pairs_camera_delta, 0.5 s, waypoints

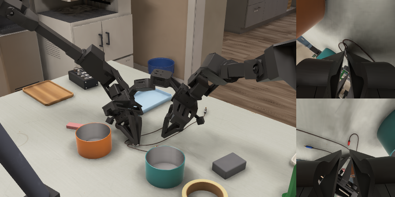R 43 86 853, -50 71 49, -25 42 -87, 16. L -30 111 873, 40 85 -33, 47 12 87, 5. Camera 512, 0 -89 -45

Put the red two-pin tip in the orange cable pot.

R: position x=-18 y=+31 z=+9 rotation rx=+1.4 ry=+1.8 rz=+3.4 grip=-1 | L: position x=+0 y=+0 z=+0 rotation rx=+0.1 ry=+0.0 rz=+0.0 grip=-3
